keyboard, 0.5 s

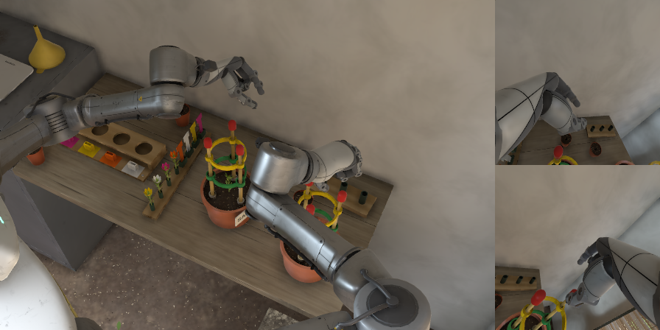R 197 921 667, 31 94 16, 83 -34 43, 45, tips 12 10 134, 16 96 135, 7 47 81, -11 43 72. L 21 895 871, 65 72 -24, -35 0 -94, 15, tips 15 -29 134, 17 -73 135, 7 -47 80, -11 -44 71. Base. Camera 2041, 0 80 60, 100 0 0

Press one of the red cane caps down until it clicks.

R> x6 thumb 17 84 -30 index 11 47 -24 middle -1 117 25 ring -8 108 38 L> x1
